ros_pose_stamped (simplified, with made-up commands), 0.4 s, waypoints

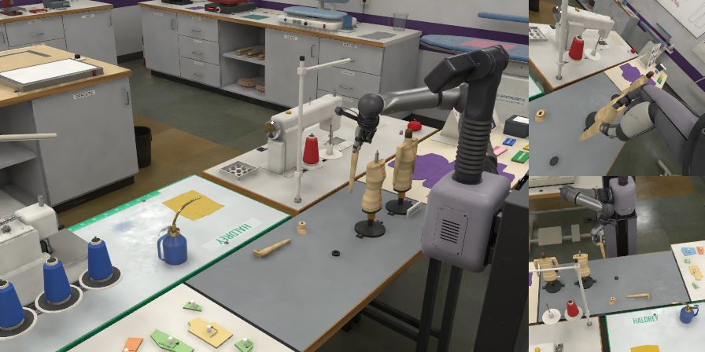R 467 -244 1117, 24 8 -97, 16 -99 -5, 20, tips 13 17 104, 13 60 105, 5 38 55, -8 36 49. Base. Camera -284 1232 1795, 55 -72 -43, -80 -60 0
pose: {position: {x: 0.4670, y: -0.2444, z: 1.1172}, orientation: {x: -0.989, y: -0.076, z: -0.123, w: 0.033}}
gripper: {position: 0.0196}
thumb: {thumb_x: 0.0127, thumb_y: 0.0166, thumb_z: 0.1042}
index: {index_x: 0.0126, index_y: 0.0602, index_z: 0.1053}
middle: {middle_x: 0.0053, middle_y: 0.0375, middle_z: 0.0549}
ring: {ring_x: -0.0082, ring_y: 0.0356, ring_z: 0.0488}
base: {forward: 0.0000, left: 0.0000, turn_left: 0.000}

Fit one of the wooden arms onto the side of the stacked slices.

pose: {position: {x: 0.4668, y: -0.2445, z: 1.1173}, orientation: {x: -0.989, y: -0.076, z: -0.123, w: 0.033}}
gripper: {position: 0.0046}
thumb: {thumb_x: 0.0130, thumb_y: 0.0235, thumb_z: 0.1032}
index: {index_x: 0.0133, index_y: 0.0539, index_z: 0.1042}
middle: {middle_x: 0.0054, middle_y: 0.0375, middle_z: 0.0545}
ring: {ring_x: -0.0082, ring_y: 0.0356, ring_z: 0.0483}
base: {forward: 0.0509, left: -0.0336, turn_left: -0.073}
